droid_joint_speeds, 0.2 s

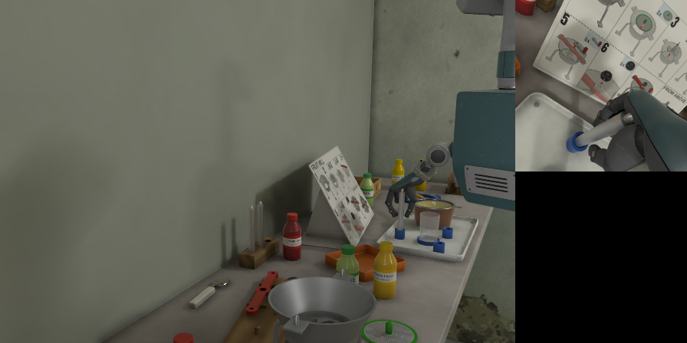R joints 49 76 -67 103 74 -40 7, 516 -318 81, -3 2 -100, 93 37 -2, 21, tips 14 28 123, 23 66 125, 6 63 124, -10 42 57, -22 41 53. Torso joints 731. Base. Camera -404 1025 540, 76 -62 -20, -63 -77 -1

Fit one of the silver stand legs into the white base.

[0.21, 0.12, 0.18, 0.16, 0.24, -0.35, -0.06, 0.62, 0.001, 0.010, 0.003, 0.005, -0.005, 0.005, 0.000, 0.007, 0.001, 0.000, -0.002, 0.008, 0.002, -0.006, 0.007, 0.000, -0.002, 0.001, 0.00]
